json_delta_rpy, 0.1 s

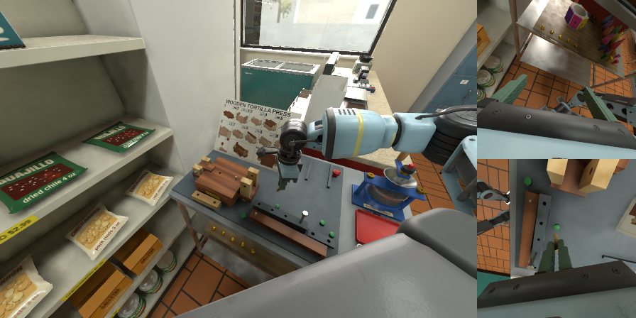R 439 -278 974, -3 -1 -100, 95 -31 -2, 8. L 188 209 778, 47 -57 -67, -63 -75 20, 110. Base. Head -17 41. Camera 131 -24 1421, 72 -21 -66, -28 -96 0

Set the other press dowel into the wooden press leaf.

{"right": {"position": {"x": 13.8, "y": 11.8, "z": 1.2}, "rotation": {"roll": -1.1, "pitch": -2.1, "yaw": 7.5}, "grip": 0.00}}
